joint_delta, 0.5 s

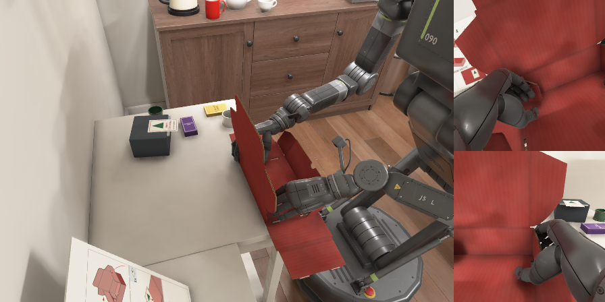R joints 0 12 -20 97 0 -24 53, 495 -88 807, 45 56 -70, 89 -30 34, 55, tips 18 13 124, 20 86 126, 4 80 125, -12 78 121, -27 80 109. L joints 17 33 -50 107 -10 -46 74, 470 88 814, 33 -33 -88, -94 -4 -34, 20, tips 15 -30 124, 21 -65 125, 4 -66 125, -12 -67 122, -28 -69 109. Torso joints 343. Base. Camera 736 518 1444, -20 -71 -68, -96 27 0

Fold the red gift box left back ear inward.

R499499500496497504499502t497498500i500499500m500500500r500500500l500500500 L483457512473418512519507t500504501i501496501m500498500r500500500l500500500 B500500500
